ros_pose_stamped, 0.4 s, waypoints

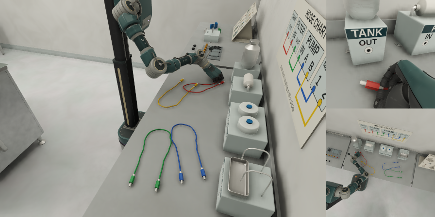R 604 25 -4, 29 43 -86, 83 -56 0, 0, tips 17 37 106, 19 56 105, 6 44 64, -10 42 56, -22 41 52. Base. Camera 622 -1171 687, -25 73 -64, 95 32 -2
pose: {position: {x: 0.6040, y: 0.0251, z: -0.0036}, orientation: {x: -0.851, y: -0.450, z: -0.237, w: 0.126}}
gripper: {position: 0.0000}
thumb: {thumb_x: 0.0173, thumb_y: 0.0373, thumb_z: 0.1057}
index: {index_x: 0.0190, index_y: 0.0560, index_z: 0.1049}
middle: {middle_x: 0.0064, middle_y: 0.0441, middle_z: 0.0638}
ring: {ring_x: -0.0100, ring_y: 0.0416, ring_z: 0.0563}
little: {little_x: -0.0220, little_y: 0.0412, little_z: 0.0518}
base: {forward: 0.0000, left: 0.0000, turn_left: 0.000}

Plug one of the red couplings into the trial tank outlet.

pose: {position: {x: 0.6037, y: 0.0251, z: -0.0028}, orientation: {x: -0.852, y: -0.448, z: -0.238, w: 0.126}}
thumb: {thumb_x: 0.0196, thumb_y: 0.0533, thumb_z: 0.0963}
index: {index_x: 0.0214, index_y: 0.0426, index_z: 0.0988}
middle: {middle_x: 0.0064, middle_y: 0.0448, middle_z: 0.0632}
ring: {ring_x: -0.0100, ring_y: 0.0421, ring_z: 0.0566}
little: {little_x: -0.0218, little_y: 0.0417, little_z: 0.0515}
